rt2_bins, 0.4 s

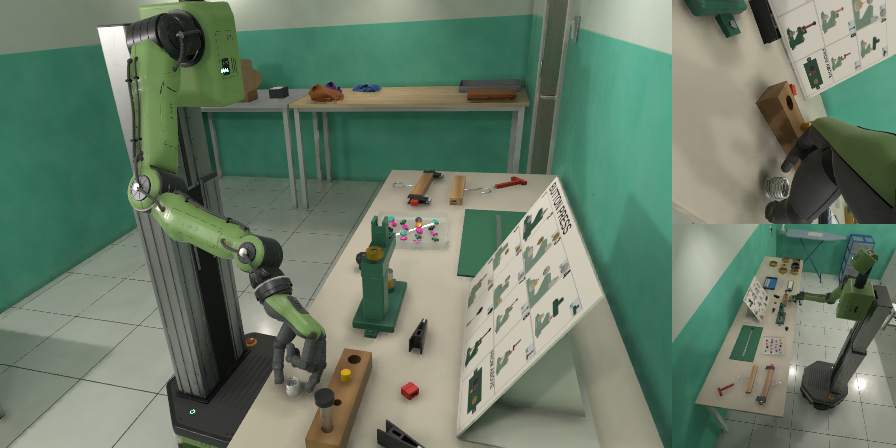R 517 -524 23, -1 -57 -82, 100 -2 0, 24, tips 15 19 125, 15 74 126, 6 43 74, -10 41 66. Base. Camera 832 -1058 574, -35 84 -41, 93 36 -6

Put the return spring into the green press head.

0 128 128 128 128 128 128 219 128 134 129 128 123 128 128 128 128 128 128 128 128 128 128
